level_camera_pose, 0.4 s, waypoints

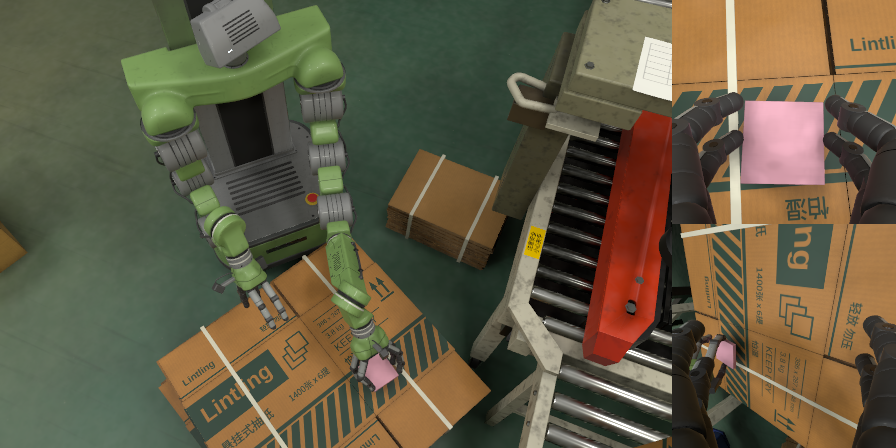R -205 1253 489, 29 82 -50, -57 56 60, 126, tips 18 -74 146, 18 74 147, -18 74 147, -18 -74 147. L 93 1361 354, 31 81 -49, -84 0 -54, 67, tips 18 41 147, 18 -42 147, -18 -44 146, -18 44 146. Camera 1671, -2 86 51, 100 2 0
R449813372529582450443556560126t500500500i500500500m500500500r500500500 L523840338531581451416500446067t500500500i500500500m500500500r500500500

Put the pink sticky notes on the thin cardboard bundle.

L523838338531581451416500446068t500501500m500507500r500492500
